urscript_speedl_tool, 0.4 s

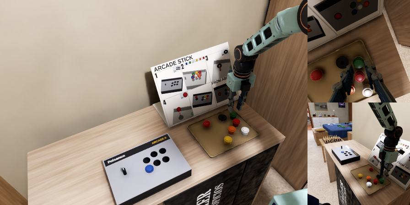R 305 737 738, 0 100 -1, 97 0 24, 30. Base. Camera 817, -7 67 74, 100 10 0

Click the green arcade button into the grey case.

speedl(in_tool([0.000, 0.001, 0.065, 0.00, 0.00, 0.00]), a=5)
rq_move(200)
set_base([0.000, 0.000, 0.000])
